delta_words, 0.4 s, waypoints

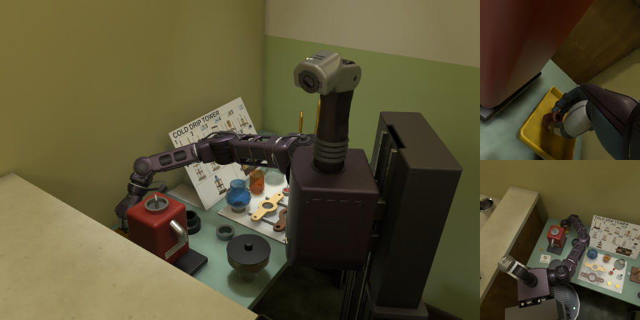R -342 815 978, 0 100 0, -58 0 -82, 13, tips 13 24 104, 21 49 105, 5 51 105, -8 36 47, -18 35 43. Base. Camera 860, 0 50 87, 100 0 0

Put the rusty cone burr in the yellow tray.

R down 11 away 1 tipaway 0 close 13t502515495i498491497m499494497r500499501l500500500 B500500500
